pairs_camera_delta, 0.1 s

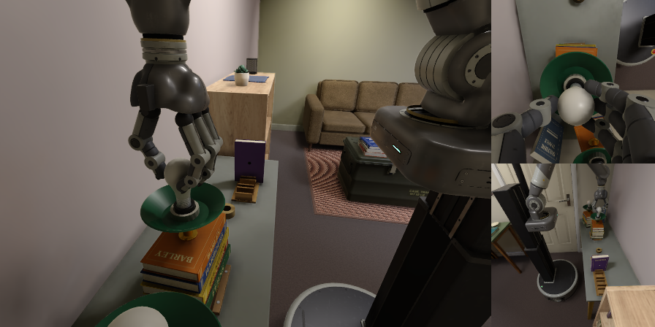R -119 12 408, -4 89 45, 97 14 -19, 47, tips 0 -33 175, 30 25 176, 0 38 179, -30 24 176. Base. Camera 510, 2 -89 -46

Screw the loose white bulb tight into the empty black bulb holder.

position x=+0 y=+5 z=+4 grip=-15 thumb thumb_x=+0 thumb_y=+15 thumb_z=-4 index index_x=+0 index_y=-3 index_z=-1 middle middle_x=+0 middle_y=-21 middle_z=-5 ring ring_x=+0 ring_y=-3 ring_z=-1 | base forward=+0 left=+0 turn_left=+0.0
